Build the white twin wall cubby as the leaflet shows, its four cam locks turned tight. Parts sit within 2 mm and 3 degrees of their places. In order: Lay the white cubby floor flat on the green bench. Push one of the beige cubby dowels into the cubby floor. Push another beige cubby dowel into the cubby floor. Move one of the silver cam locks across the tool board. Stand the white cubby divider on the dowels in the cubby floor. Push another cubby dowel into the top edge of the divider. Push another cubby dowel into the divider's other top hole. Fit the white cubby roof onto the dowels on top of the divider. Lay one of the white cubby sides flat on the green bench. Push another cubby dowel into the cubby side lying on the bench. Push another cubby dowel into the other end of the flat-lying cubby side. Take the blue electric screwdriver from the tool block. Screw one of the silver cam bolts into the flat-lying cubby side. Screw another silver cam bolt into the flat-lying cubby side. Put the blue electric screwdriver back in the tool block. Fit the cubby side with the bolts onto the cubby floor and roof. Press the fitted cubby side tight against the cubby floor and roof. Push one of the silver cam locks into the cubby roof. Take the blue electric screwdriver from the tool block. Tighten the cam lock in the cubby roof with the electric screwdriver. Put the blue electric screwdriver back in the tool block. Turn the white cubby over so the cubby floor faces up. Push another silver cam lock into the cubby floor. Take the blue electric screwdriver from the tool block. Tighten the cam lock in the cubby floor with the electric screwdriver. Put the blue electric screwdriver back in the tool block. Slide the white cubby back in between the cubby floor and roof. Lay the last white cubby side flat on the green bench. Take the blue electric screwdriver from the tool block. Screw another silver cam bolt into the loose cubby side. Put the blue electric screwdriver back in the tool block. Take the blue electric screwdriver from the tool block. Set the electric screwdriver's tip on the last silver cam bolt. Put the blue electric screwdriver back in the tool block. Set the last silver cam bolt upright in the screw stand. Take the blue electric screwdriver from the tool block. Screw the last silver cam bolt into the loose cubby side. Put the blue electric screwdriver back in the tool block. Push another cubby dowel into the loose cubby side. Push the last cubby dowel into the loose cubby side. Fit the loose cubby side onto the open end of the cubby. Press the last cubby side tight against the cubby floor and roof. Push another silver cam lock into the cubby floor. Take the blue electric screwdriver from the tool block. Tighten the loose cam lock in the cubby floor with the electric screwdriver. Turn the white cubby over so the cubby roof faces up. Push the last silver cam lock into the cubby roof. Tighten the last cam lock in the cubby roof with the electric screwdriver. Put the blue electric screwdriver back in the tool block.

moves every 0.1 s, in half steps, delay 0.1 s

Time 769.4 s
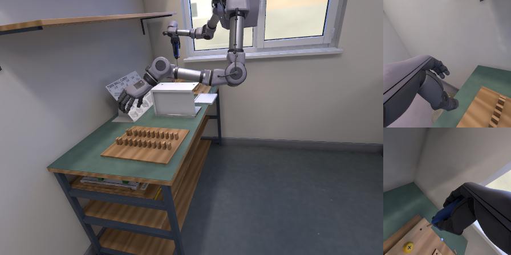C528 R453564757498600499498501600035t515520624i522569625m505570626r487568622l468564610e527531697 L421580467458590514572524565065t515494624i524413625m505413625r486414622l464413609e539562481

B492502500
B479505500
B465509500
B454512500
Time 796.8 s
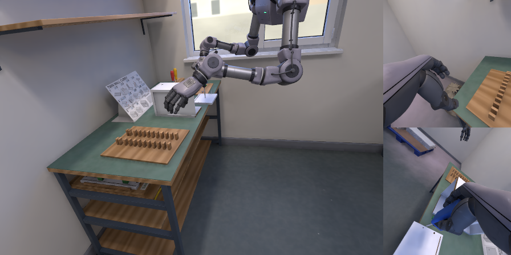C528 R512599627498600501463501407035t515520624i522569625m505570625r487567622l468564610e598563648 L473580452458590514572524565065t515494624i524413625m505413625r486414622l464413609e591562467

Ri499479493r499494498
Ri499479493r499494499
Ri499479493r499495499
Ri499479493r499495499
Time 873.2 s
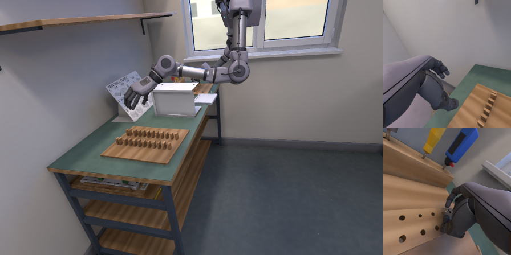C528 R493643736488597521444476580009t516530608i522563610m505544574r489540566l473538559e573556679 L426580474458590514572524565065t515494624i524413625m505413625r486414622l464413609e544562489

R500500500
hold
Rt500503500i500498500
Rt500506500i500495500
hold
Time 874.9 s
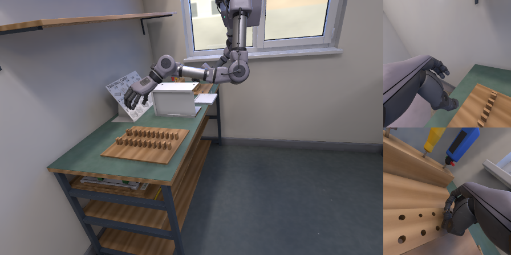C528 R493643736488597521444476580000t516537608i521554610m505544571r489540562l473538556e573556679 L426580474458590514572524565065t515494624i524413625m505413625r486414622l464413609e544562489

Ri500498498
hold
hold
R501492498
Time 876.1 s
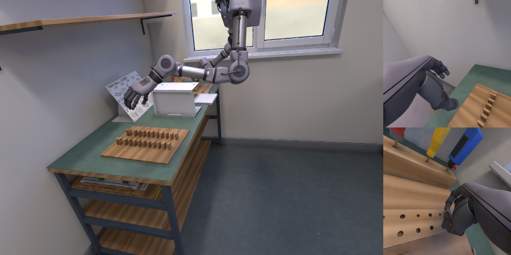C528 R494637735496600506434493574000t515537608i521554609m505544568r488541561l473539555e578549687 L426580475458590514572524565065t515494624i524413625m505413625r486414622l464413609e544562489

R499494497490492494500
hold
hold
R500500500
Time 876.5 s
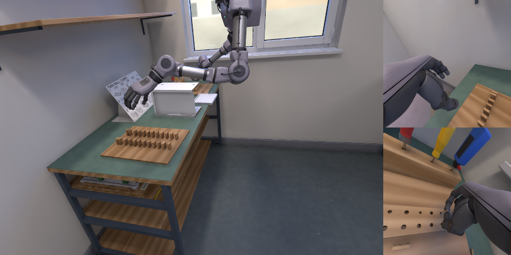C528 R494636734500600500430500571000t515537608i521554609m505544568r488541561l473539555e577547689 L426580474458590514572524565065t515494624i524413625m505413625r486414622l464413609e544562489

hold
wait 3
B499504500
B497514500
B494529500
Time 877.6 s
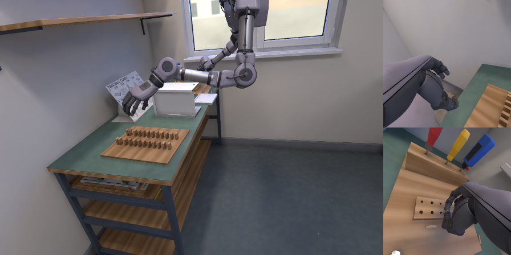C528 R499636711500600500430500571000t515537608i521554609m505544568r488541561l473539555e582547666 L430580451458590514572524565065t515494624i524413625m505413625r486414622l464413609e548562466

B490547500
B492536500
Rt501503498i500498500 B496521500
hold
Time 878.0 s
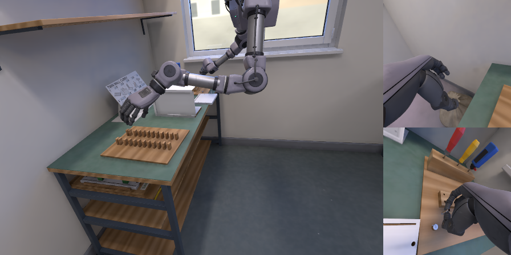C528 R502636694500600500430500571000t515537608i521554609m505544568r488541561l473539555e585547649 L434579434458590514572524565065t515494624i524413625m505413625r486414622l464413609e551562449

hold
hold
hold
hold
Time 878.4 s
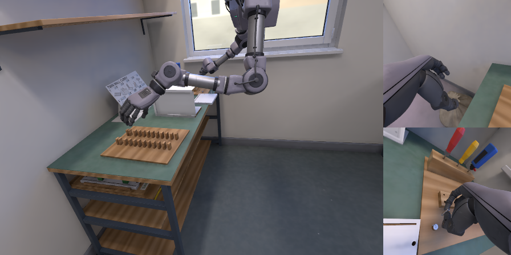C528 R502636695500600500430500571000t516537607i521554610m505544568r488541561l473539555e585547650 L433580435458590514572524565065t515494624i524413625m505413625r486414622l464413609e551562450

hold
hold
R502500484500484500500
R503498467501468498500
R504498458501462498500
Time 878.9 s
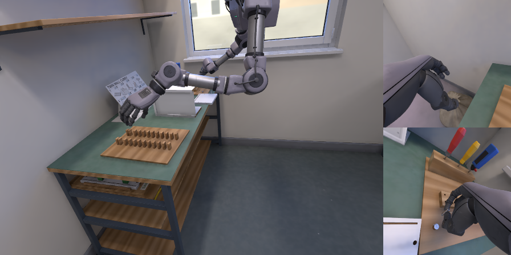C528 R502636693500600500424500565000t516537607i521554610m505544568r488541561l473539555e587546650 L433580435458590514572524565065t515494624i524413625m505413625r486414622l464413609e551562450

R504498458499464497500
R504498458498464499500
R503498460498462499500t501501500
R503498460499462497500
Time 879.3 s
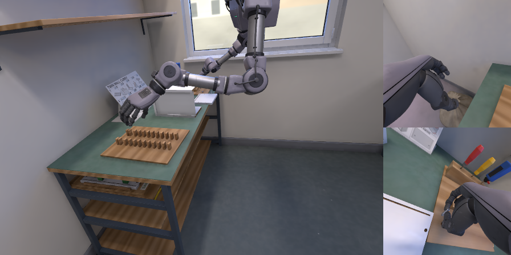C528 R503635684502600500409501542000t516537607i521554610m505544568r488541561l473539555e590544651 L433580435458590514572524565065t515494624i524413625m505413625r486414622l464413609e551562449

R503496460499462497500
R504498458499462497500
R504498458501462498500
R504498458501462498500
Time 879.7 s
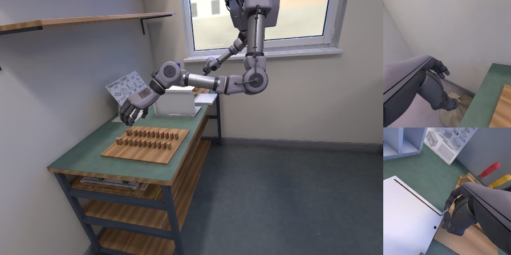C528 R504635675503600501401503515000t516537608i521554610m505544568r488541561l473539555e592541653 L433580435458590514572524565065t515494624i524413625m505413625r486414622l464413609e551562449

R503498460499462497500
R503498460499462497500t500503499i500497498r500500499
R503496460499462497500i500496498
R504496458499462497500m500500499l500500499
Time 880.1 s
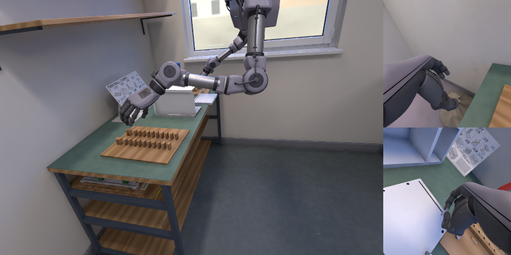C528 R505634666504600502401504488000t516537608i521553610m505544568r488541561l473539555e592539655 L433580435458590514572524565065t515494624i524413625m505413625r486414622l464413609e551562449

R504498458498462499500t501504499m500500498r500501498
R503498460498464499500t501504498i500496498l500501498
R503498460499462497500m500501498r500501498
R503498460499462497500m500501498
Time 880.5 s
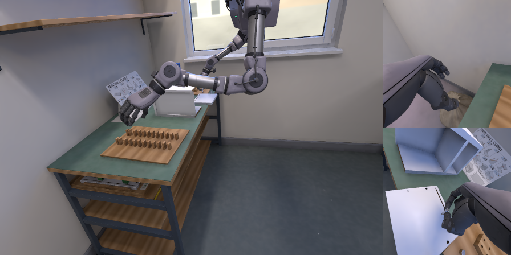C528 R506634658504600503408505461000t516537608i521553610m505544566r488542559l473539553e591539656 L433580435458590514572524565065t515494624i524413625m505413625r486414622l464413609e551562449

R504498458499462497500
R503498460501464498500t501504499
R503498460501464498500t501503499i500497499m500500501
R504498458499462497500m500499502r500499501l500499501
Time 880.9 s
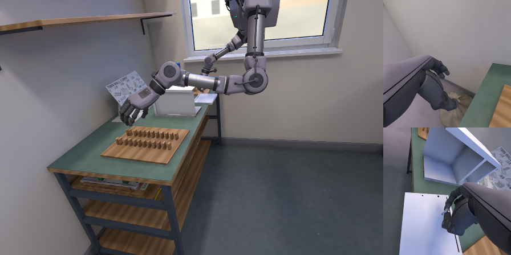C528 R507634649505600505423507437000t516537608i521552610m505545565r488542558l472540553e589541654 L433580435458590514572524565065t515494624i524413625m505413625r486414622l464413609e551562450

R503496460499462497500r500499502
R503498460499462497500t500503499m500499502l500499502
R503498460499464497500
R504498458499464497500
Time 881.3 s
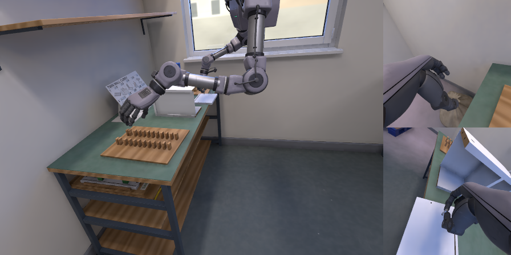C528 R508633640505600506444507418000t515537608i521552610m505544567r488541560l473538554e587546651 L433580435458590514572524565065t515494624i524413625m505413625r486414622l464413609e551562450

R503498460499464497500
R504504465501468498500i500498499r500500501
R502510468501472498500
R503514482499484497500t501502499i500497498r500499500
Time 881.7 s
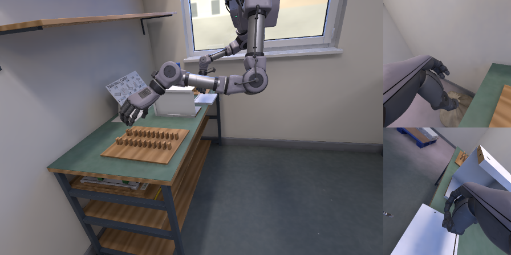C528 R509633632504600507466508406000t515539608i521550609m505543568r488541560l473538555e585552644 L433580435458590514572524565065t515494624i524413625m505413625r486414622l464413609e551562450

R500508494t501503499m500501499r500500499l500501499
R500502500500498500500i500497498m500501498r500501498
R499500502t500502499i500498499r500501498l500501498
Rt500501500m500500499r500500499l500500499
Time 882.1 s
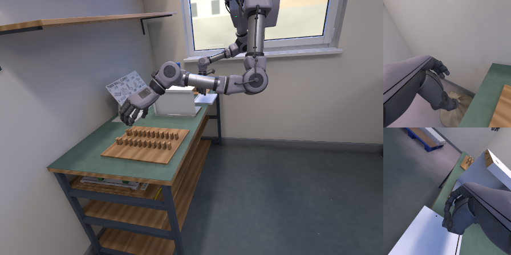C528 R509635630504600507472508404000t516540608i521550609m505544566r488542559l472539554e584553642 L433580435458590514572524565065t515494624i524413625m505413625r486414622l464413609e551562449

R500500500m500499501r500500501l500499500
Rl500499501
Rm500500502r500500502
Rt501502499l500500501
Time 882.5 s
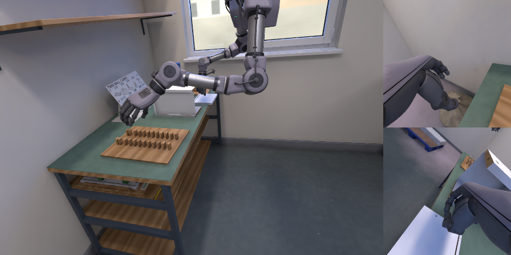C528 R509635630504600507472508404000t515539608i521550609m505544567r488542559l473539554e584553642 L433580435458590514572524565065t515494624i524413625m505413625r486414622l464413609e551562449

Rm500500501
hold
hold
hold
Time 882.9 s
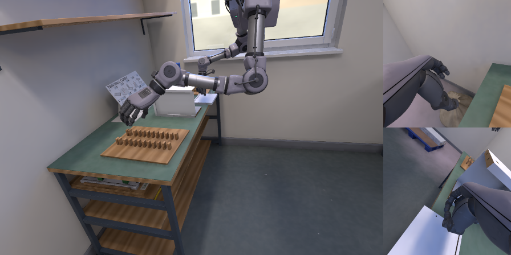C528 R509635630504600507471508404000t515539608i521550609m505544568r488542561l473539554e584553642 L433580435458590514572524565065t515494624i524413625m505413625r486414622l464413609e551562449

B496499500
B487498500
B475497500
B464496500
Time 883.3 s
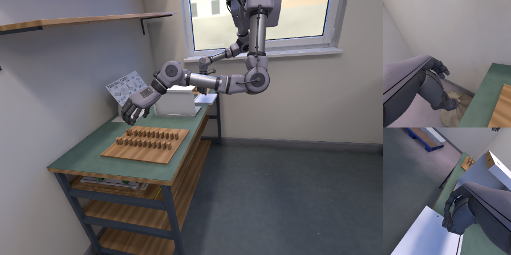C528 R513635631504600507471508404000t515539608i521550609m505544568r488542561l473539554e589553643 L438579436458590514572524565065t515494624i524413625m505413625r486414622l464413609e556562450

B454495500
B447494500
B441494500
Rt500501499i500499499 B436493500
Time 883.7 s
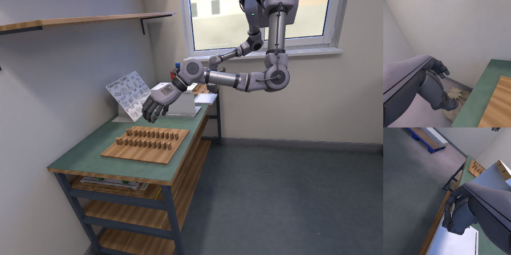C528 R536635633504600507471508404000t515539608i521550609m505544568r488542561l473539554e611553645 L460579438458590514572524565065t515494624i524413625m505413625r486414622l464413609e578562452

B434493500
B434492500
Rt501502500i500498500 B436493500
B440493500
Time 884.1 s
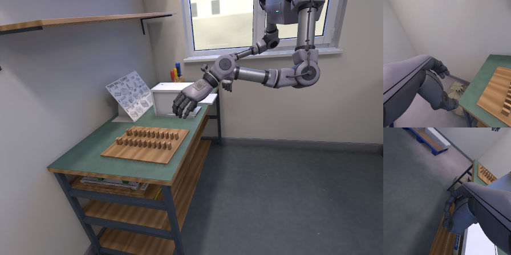C528 R565635635505600507471508404000t515539607i521550609m505544568r488542561l473539554e640553647 L489580440458590514572524565065t515494624i524413625m505413625r486414622l464413609e607562454

Ri500498499 B444494500
B452495500
B460496500
Ri500498499 B470496500
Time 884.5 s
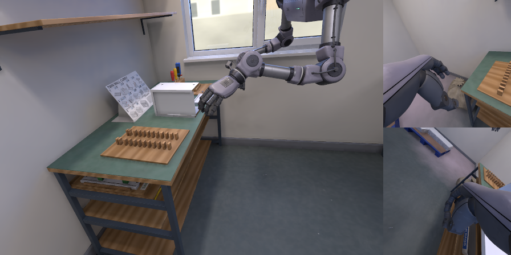C528 R587635637505600507471508404000t516539608i521550609m505544568r488542561l473539554e661553649 L511580442458590514572524565065t515494624i524413625m505413625r486414622l464413609e629562456

B480497500
hold
Rt500502499
hold
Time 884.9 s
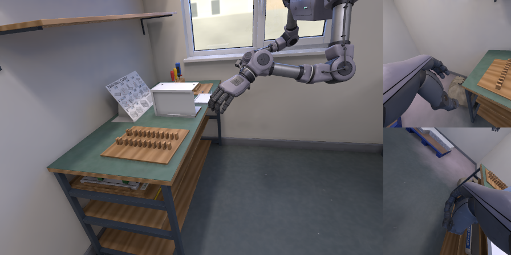C528 R591635638504600507471508404000t515539608i521550609m505544568r488542561l473539554e666553650 L516580443458590514572524565065t515494624i524413625m505413625r486414622l464413609e634562457

hold
hold
hold
hold
R509508499500516500500t501501499i500499499r500499500l500500501
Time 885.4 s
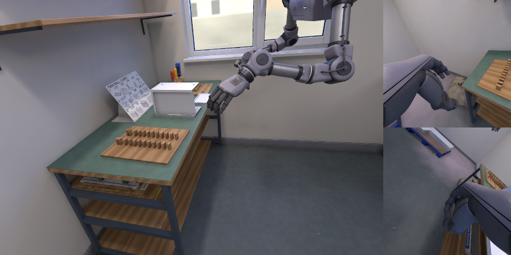C528 R591635638504600507471508404000t515539608i521550609m505544568r488542561l473539554e666553650 L516580443458590514572524565065t515494624i524413625m505413625r486414622l464413609e634562457

R517516501500532500500t500497500i500504500m500500503r500499502l500499502
R523518501501538503500t500493501i501510501m500500505r500499504l500499504
R522518500501538503500t500492501i501511501m500500506r500499505l500499504
R520518499501536503500
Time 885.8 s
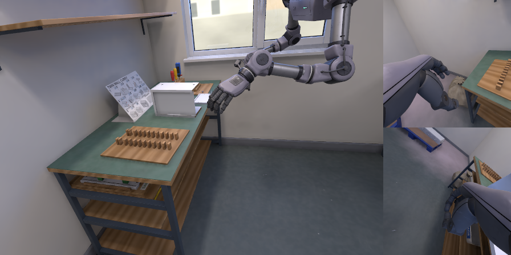C528 R595638638505600506451508413000t515535608i522556610m505544572r489540563l473538557e674551649 L516580443458590514572524565065t515494624i524413625m505413625r486414622l464413609e634562457

R520518498501536503500i500504500
R520518498501538503500
R522518500502538501500
R522518500502536501500
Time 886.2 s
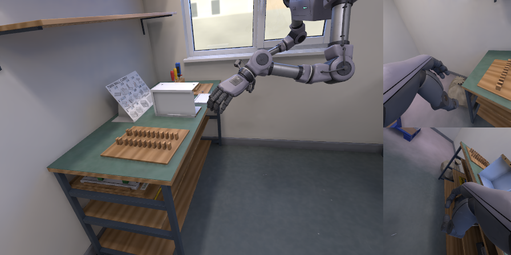C528 R599642638506600505429508430007t515531609i522562610m505544574r489540566l473537559e681550645 L516580443458590514572524565065t515494624i524413625m505413625r486414622l464413609e634562457

R522518500501538503500
R522520500499538502500
R522520500501538503500
R520518499502536501500
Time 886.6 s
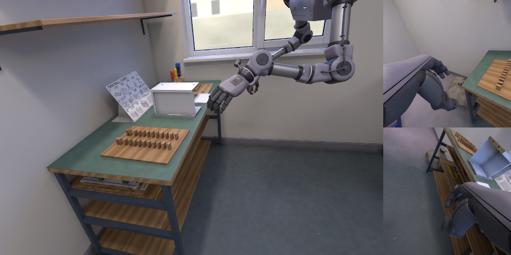C528 R604646638506600504412507453007t515531609i522562610m505544574r489540566l473537559e687550638 L516580443458590514572524565065t515494624i524413625m505413625r486414622l464413609e634562457

R522518498502538501500
R520518499501538503500
R520518499501538503500
R522518500502536501500
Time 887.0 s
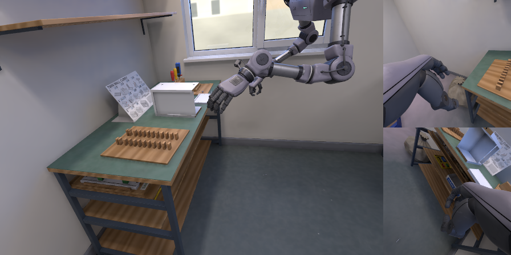C528 R608650638506600502402506479007t515531609i522562610m505544574r489540566l473537559e692551629 L516580443458590514572524565065t515494624i524413625m505413625r486414622l464413609e634562457

R522520500502538501500
R522520500502538501500
R520518499502538501500
R522518500501538503500
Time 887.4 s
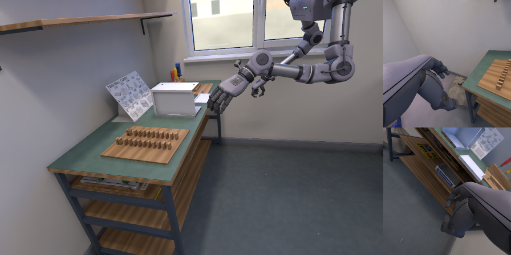C528 R613654638506600502400506507007t515531609i522562610m505544574r489540566l473537559e694552621 L516580443458590514572524565065t515494624i524413625m505413625r486414622l464413609e634562457

R522518500501538503500
R520518499501538503500
R518516499501536503500
R518518499501538503500
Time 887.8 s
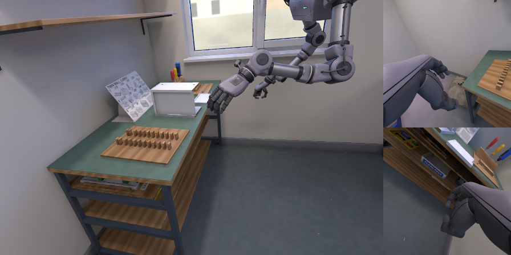C528 R617658638505600501406505534007t515531609i522562610m505544574r489540566l473537559e694553617 L516580443458590514572524565065t515494624i524413625m505413625r486414622l464413609e634562457

R517516501501538503500
R519518501501538503500
R519518501499538502500
R520518499499538502500
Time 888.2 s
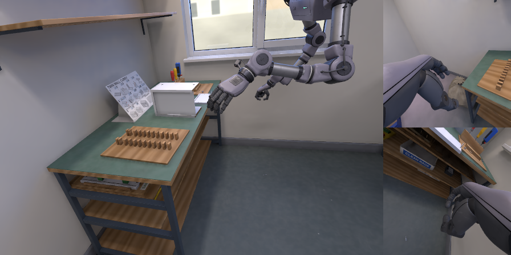C528 R621662638504600500419503558007t515531609i522562610m505544574r489540566l473537559e693554615 L516580443458590514572524565065t515494624i524413625m505413625r486414622l464413609e634562457

R522518500502538501500
R522518500502538501500
R520518499500538500500
R520518499500538500500
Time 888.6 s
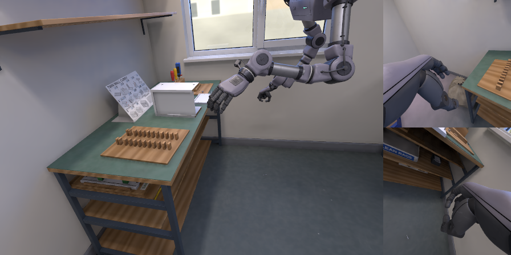C528 R626665638503600500439502579007t515531609i522562610m505544574r489540566l473537559e691556610 L516580443458590514572524565065t515494624i524413625m505413625r486414622l464413609e634562457

R522518500502538501500
R522518500502538501500
R520518499501536503500
R522518498501538503500
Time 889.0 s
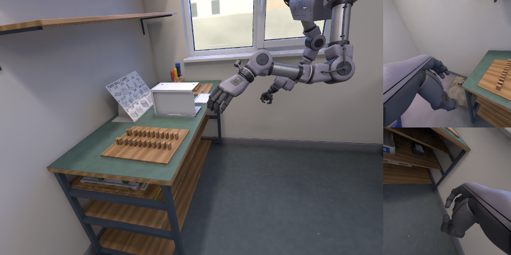C528 R630669638502600499463501593007t515531609i522562610m505544574r489540566l473537559e688558606 L516580443458590514572524565065t515494624i524413625m505413625r486414622l464413609e634562457

R522518500502538501500
R520518499500538500500
R520518499500536500500
R520516499500534500500
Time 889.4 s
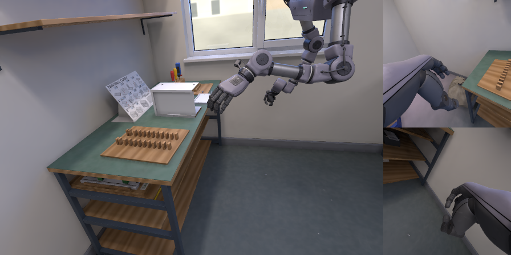C528 R635673638500600499490501600007t515531609i522562610m505544574r489540566l473537559e684561603 L516580443458590514572524565065t515494624i524413625m505413625r486414622l464413609e634562457

R518514499500530500500
R511510500502522501500
R506506500502514501500
R504504500
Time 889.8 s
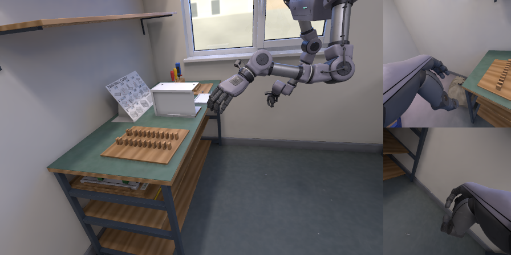C528 R638676638499600500510500600007t515531609i522562610m505544574r489540566l473537559e681562602 L516580443458590514572524565065t515494624i524413625m505413625r486414622l464413609e634562457

hold
hold
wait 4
R500502500 L500502500
R500508500e500508500 L500508500e500508500
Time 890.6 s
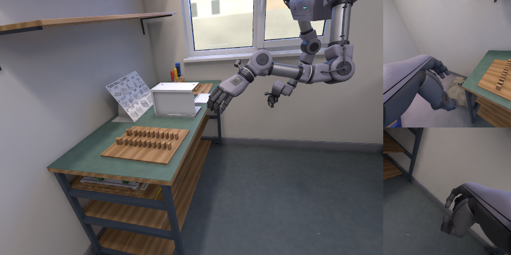C528 R638676638499600500511500599007t515531609i522562610m505544574r489540566l473537559e680562602 L516580443458590514572524565065t515494624i524413625m505413625r486414622l464413609e634562457

R500516500e500518500 L500516500e500518500
R500522500e502524501 L500524500e500524500
R500528500e500530500 L500528500e500530500
R500534500e500536500 L500534500e500536500
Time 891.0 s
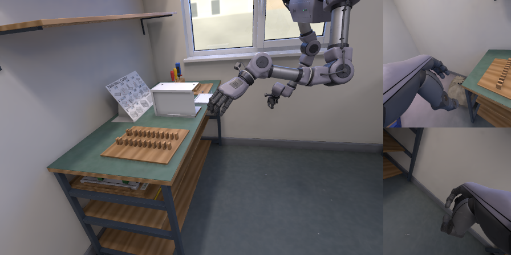C528 R638680638499600500511500599007t515531609i522562610m505544574r489540566l473537559e680567602 L516584443458590514572524565065t515494624i524413625m505413625r486414622l464413609e634567457

R500540500e500540500 L500538500e500540500
R500546500e496544500 L500546500e500544500
R500550500e491546501 L500552500e501544503
R500552500e490546502 L500552500e503544503
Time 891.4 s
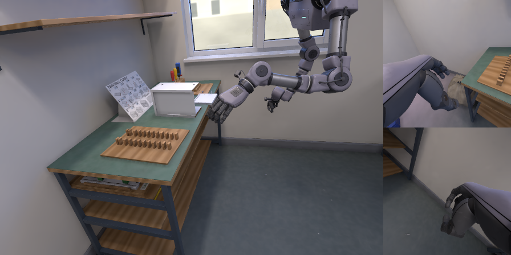C528 R638689638499600500511500599007t515531609i522562610m505544574r489540566l473537559e679576602 L516593443458590514572524565065t515494624i524413625m505413625r486414622l464413609e634576457

R502544501e497542501 L500542500e500542500
R500544500e500542500 L500544500e500544500
R500540500e502542501 L500542500e500542500
R500542500e500542500 L500542500e500542500
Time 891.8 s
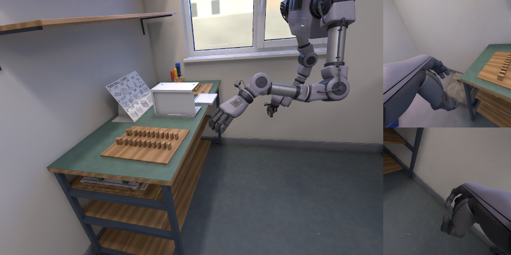C528 R638700638499600500511500599007t515531609i522562610m505544574r489540566l473537559e679586602 L516603443458590514572524565065t515494624i524413625m505413625r486414622l464413609e634585457

R502542501e500542500 L500542500e500542500
R500540500e502542501 L500540500e500542500
R500540500e500540500 L500540500e500542500
R500540500e500540500 L500540500e500540500
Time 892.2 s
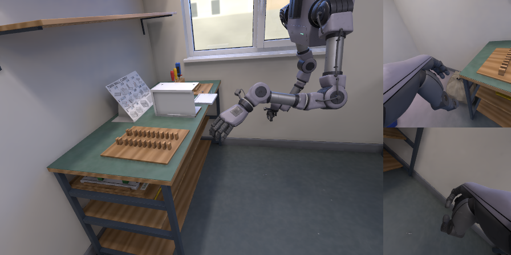C528 R638708638499600500511500599007t515531609i522562610m505544574r489540566l473537559e679594602 L516612443458590514572524565065t515494624i524413625m505413625r486414622l464413609e634594457

R500540500e500540500 L500540500e500542500
R500542500e498542499 L500542500e500542500
R500542500e500542500 L500542500e500542500
R500540500e503542499 L500540500e500542500
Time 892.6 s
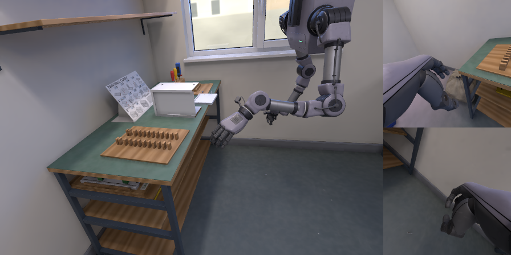C528 R638717638499600500511500599007t515531609i522562610m505544574r489540566l473537559e679603602 L516621443458590514572524565065t515494624i524413625m505413625r486414622l464413609e634603457

R500538500e503540499 L500538500e500542500
R500540500e500540500 L500540500e500542500
R500542500e497542501 L500542500e499540502
R500544500e497542501 L500544500e499542502
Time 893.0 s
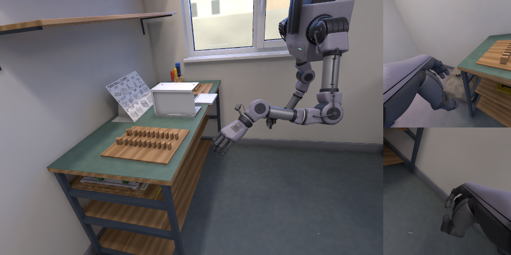C528 R638726638499600500511500599007t515531609i522562610m505544574r489540566l473537559e679612602 L516629443458590514572524565065t515494624i524413625m505413625r486414622l464413609e634612457

R500540500e500540500 L500540500e500540500
R500540500e500540500 L500540500e500540500
R500540500e500540500 L500540500e500540500
R500538500e501540498 L500540500e500540500
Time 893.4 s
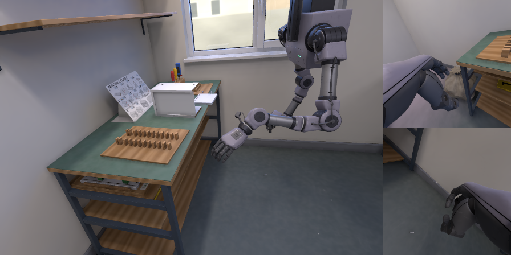C528 R638735638499600500511500599007t515531609i522562610m505544574r489540566l473537559e678621602 L516638443458590514572524565065t515494624i524413625m505413625r486414622l464413609e634620458

R500538500e503540499 L500538500e500540500
R501542498e500542500 L500542500e500542500
R501542498e500542500 L500540500e500542500
R500542500e500542500 L500542500e500542500
